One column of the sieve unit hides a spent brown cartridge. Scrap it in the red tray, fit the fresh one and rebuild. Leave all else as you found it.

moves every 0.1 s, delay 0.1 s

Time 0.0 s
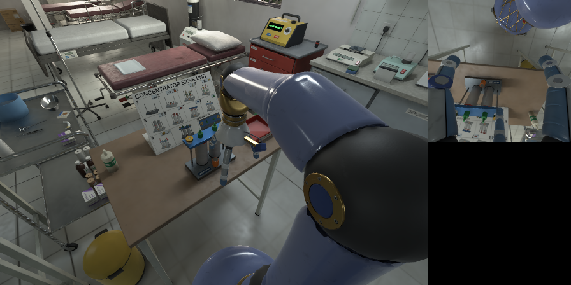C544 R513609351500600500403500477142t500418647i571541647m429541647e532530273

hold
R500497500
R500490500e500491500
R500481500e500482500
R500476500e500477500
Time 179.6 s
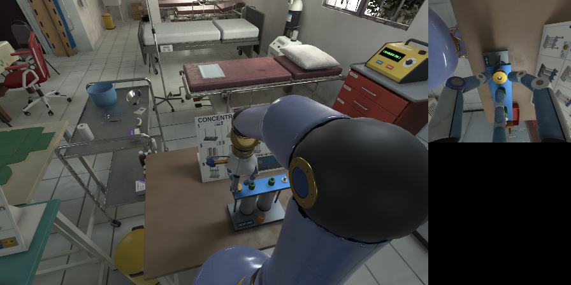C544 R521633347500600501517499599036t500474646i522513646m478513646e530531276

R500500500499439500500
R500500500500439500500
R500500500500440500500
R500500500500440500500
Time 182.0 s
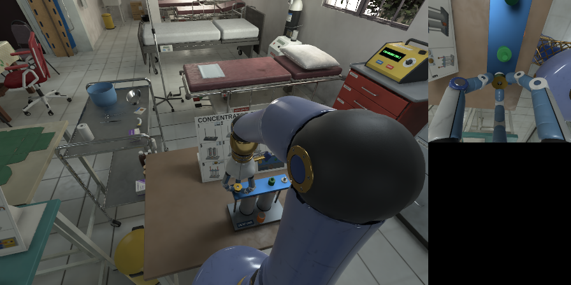C544 R521639347500600499472499404025t500479646i518510646m483510645e531531280

R500499500500558500500i489495495m508495496
R500500500500560500500t500508497i488494495m510494496
R500500499500561499500t500509496i486494494m511493495
R500499499500560499500t500510496i486493493m511493494
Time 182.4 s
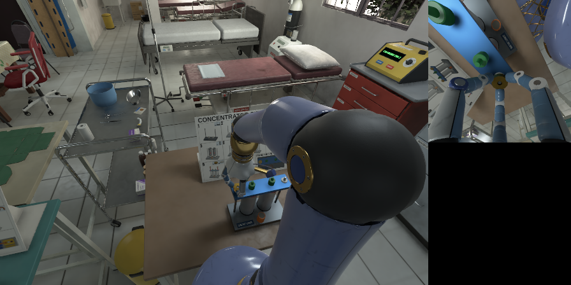C544 R521639347500600500409500459024t500479646i518510646m483510646e531531280

R500499500500560500500
R500500500500560500500m512493494
R500500499500561500500
R500499499500561500500
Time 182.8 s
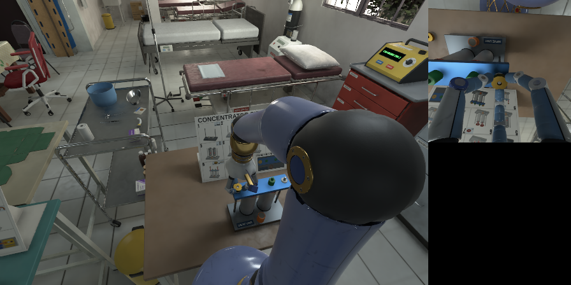C544 R521639347500600500411500545024t500479646i518510646m483510645e530531280

R500499499500561500500
R499499499500560500500
R499500500500560500500
R499500500500560500500
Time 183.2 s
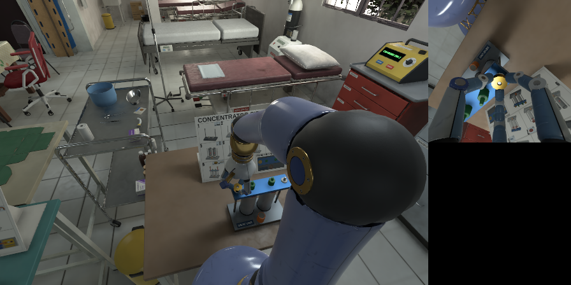C544 R521639347500600500478500598024t500480646i517510645m483510646e530531280

R499499500500560500500
R499499500500560500500
R499500500500561500500
R499500500501561500500
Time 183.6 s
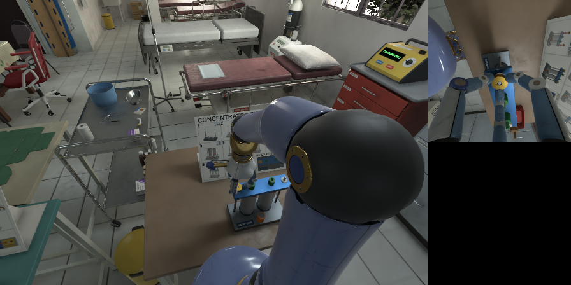C544 R521639347500600500562500578024t500480646i517510645m483510646e530531280

R499499500501560500500
R499499500500556500500t500507497i490495495m509494495
R499499500500535500500t500502499i496498499m503498499
Rt500499500i500499500m499500500
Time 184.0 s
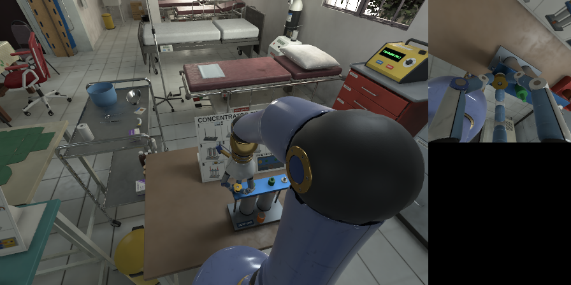C544 R521639347500600500599500516025t500480646i518511646m483511646e530531280

R500500500500500500500t500498500i501500500m499500500
R500499500500493500500t500498500i501501499m498500500
R500496500500473500500t500497500i501501499
R500492500500453500500t500498500i502501500m498501500
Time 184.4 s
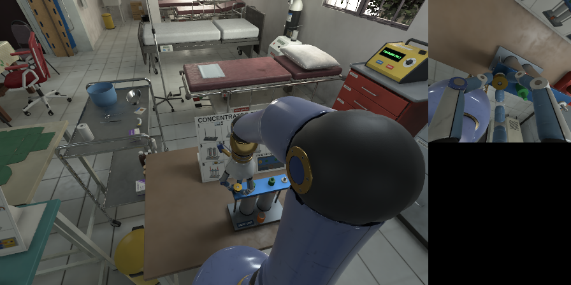C544 R521638347500600500595500531030t500477646i520512646m480511646e530531279

R500489500500442500500
R500488500500440501500t500499500m498501500
R500492500500440501500t500498500i502501500
R500497501500440500500t500498501i502501501
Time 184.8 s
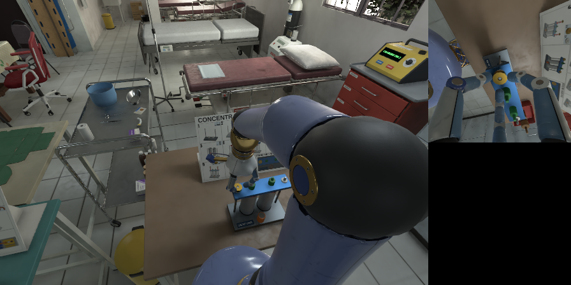C544 R521634347500600501538500593034t500475646i521512646m478512646e530531277

R500500500500439500500
R500500500500439500500m499501500
R500499500500440500500
R500500500500440500500
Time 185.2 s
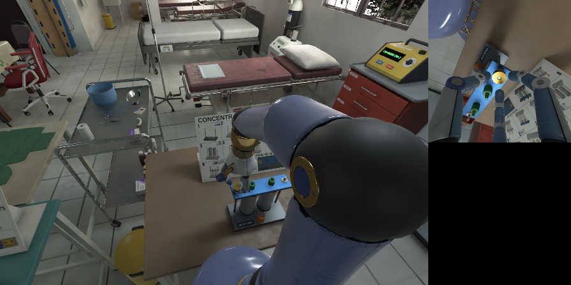C544 R521634347499600501452499588037t500474647i523513647m478513646e530531277

R500500500500440500500
R500500500500440499500
R500500500500440499500
R500500500500439500500
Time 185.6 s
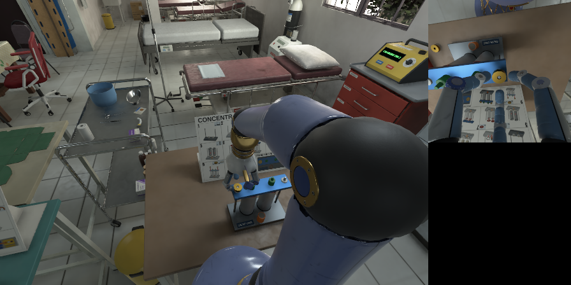C544 R521634347500600500402500519037t500474647i523513647m477513646e530531277

R500500500500439500500
R500500500500440500500
R500505500500440500500
R500511500500440500500
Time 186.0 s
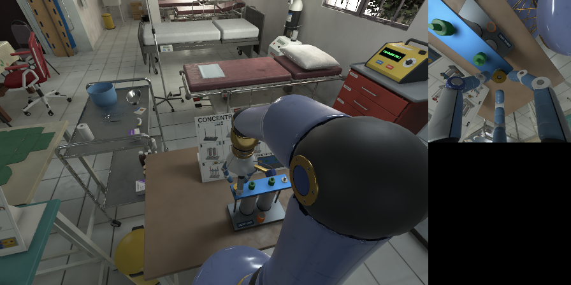C544 R521635347500600500424500435037t500474647i523513647m477513646e530531278

R500512500500440500500
R500509500500445500500t500503500i497498500m502499500
R501505500500466500500t500505500i495497500m504498500
Rt500505500
